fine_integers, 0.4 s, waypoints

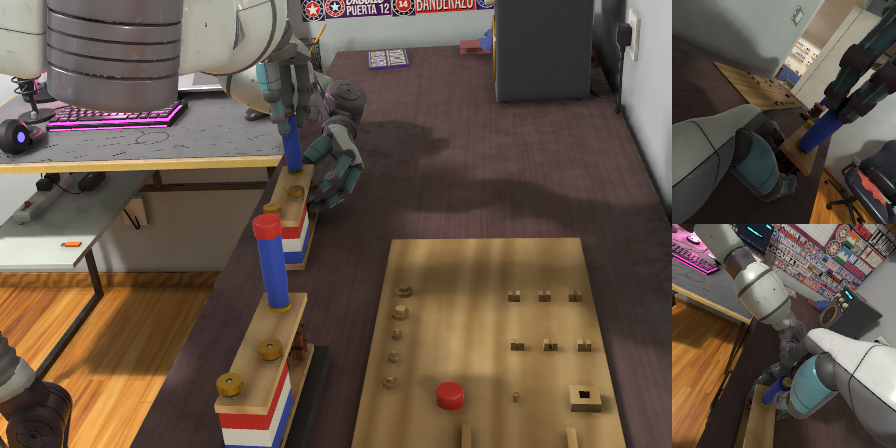R 572 193 182, -2 0 -100, 37 93 -1, 18, tips 21 38 153, 34 78 155, 8 76 154. L 580 199 44, -69 -61 -38, -67 74 1, 37, tips 22 -28 153, 31 -85 154, 5 -88 154. Base. Camera 666 -1069 634, -2 89 -46, 100 -2 -10
57199,19264,18174,-5826,-30658,76,1819,2089,3834,15290,3354,7814,15468,827,7572,15360,58029,19873,4351,7164,-18547,4671,3745,2151,-2825,15294,3073,-8463,15399,543,-8755,15428,0,0,0

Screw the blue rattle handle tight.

57110,19386,18180,-14667,-27644,82,328,2344,5216,14882,3210,6998,15249,820,7106,15197,58053,19867,4335,7130,-18590,4683,2333,2353,-4431,14983,3023,-7576,15179,628,-8088,15189,-14,19,1
